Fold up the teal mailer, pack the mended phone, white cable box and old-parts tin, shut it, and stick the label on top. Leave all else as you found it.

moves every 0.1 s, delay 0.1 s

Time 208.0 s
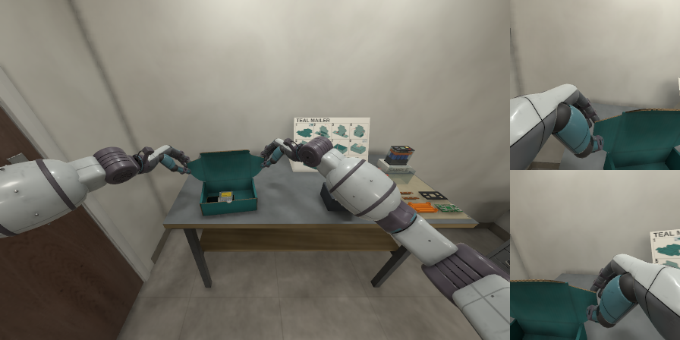C534 R508597410434573517503480598027t522534653i530582655m506582655e613602292 L431597401560573532525521406027t521466653i530419654m506418655e337561264 E500534

hold
L500500500
hold
hold
hold
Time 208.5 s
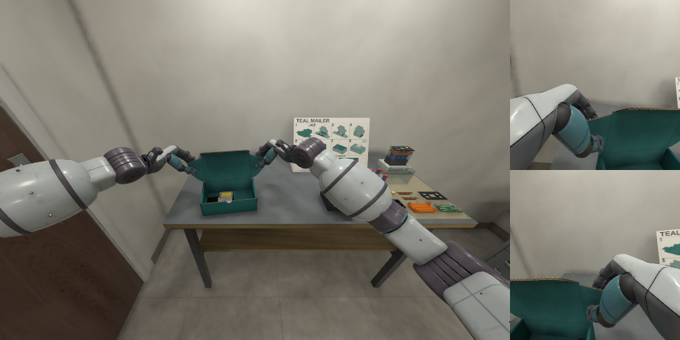C534 R504598410434573517503480598027t522534653i530582655m506582655e611602293 L435597402560573532525521406027t521466653i530419654m506418655e339563267 E500534

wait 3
Rt500504500i500496500m500496500 L500501500t500497500i500503500m500504500
Rt500505500i500494500m500494500 Lt500496500i500504500m500505500
Rt500505500i500494500m500494500 Lt500496500i500504500m500505500
Rt500504500i500494500m500494500 Lt500496500i500504500m500505500
Rt500504500i500494500m500494500 Lt500497500i500504500m500505500
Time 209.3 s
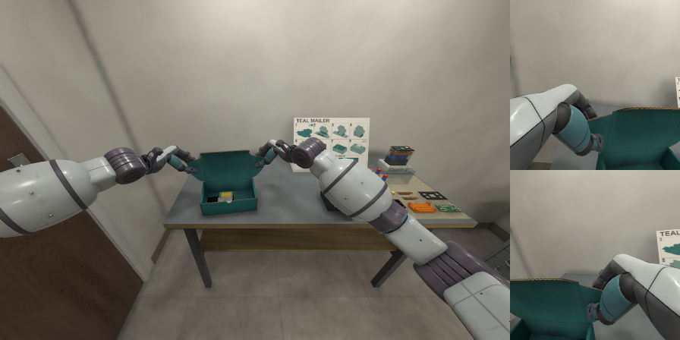C534 R504598410434573517503480598016t522539653i530576655m506576655e611602293 L435598402560573532525521406019t522462653i530423654m506423655e339563267 E500534

Rt500504500i500494500m500494500 Lt500497500i500505500m500505500
Rt500504500i500493499m500494499 Lt500497500i500505500m500505500
Rt499504500i500493499m500494499 Lt500496500i500505500m500506500
Rt499504500m500495500 Li500505500m500506500
Rt500504500i500499500m500497500 Lt499496500i500505500m500505500
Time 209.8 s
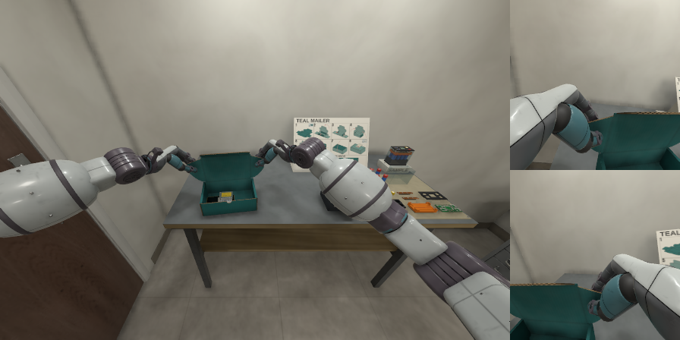C534 R504598410434573517503480598002t521545653i530566655m506567654e611602293 L435597402560573532525521406006t522457653i530430655m506431655e339563267 E500534

Rt500504499i500498499m500500499 Lt499496500i500505500
Rt501509497i500494498m500498498 Lt500496500m500500499
Rt502515494i499490496m501495497 Lt500497499i500502499m500503499
Rt502515494 L500500500t501491497i500506497m500505498
Rt502515495i499489496m500494497 Lt502486495i500510496m501507497
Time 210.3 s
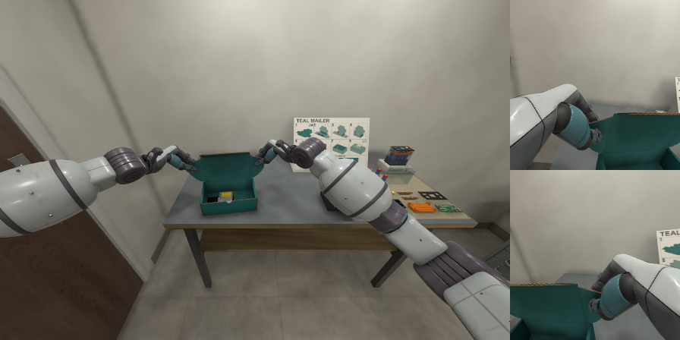C534 R504598410434573517503480598000t522547653i530565654m506566654e611602293 L435597402560573532525521406000t521454653i530434655m506434655e339563267 E500534

Lt502485495i500510496
Lt502484495i499510496m501507497
Ri500490496
R500501497500504500500 L500500498500496499500
R500501492500511502500 L501501494500490498500
R500502489500516503500 L502501491500485497500
R499502488500517503500 L503502490501483497500
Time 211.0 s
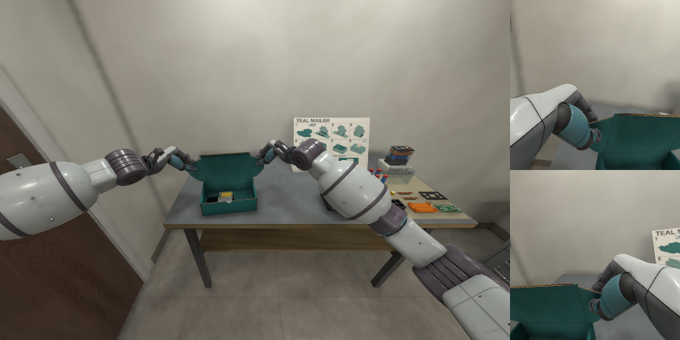C534 R504598409434572522510480597000t521547653i530565654m505566654e610605291 L435598401559572536532520407000t522453653i529435654m506435655e339565266 E500534

R498502490499516503500 L504502491501485497500
R498502492499514503500 L504501493500487497500
R497502493500512502500 L504502494500489497500e505508505
R497502493500510502500 L505502494500489498500e505507506
R496503491499512502500e485513497 L507503493500488498500e507510509
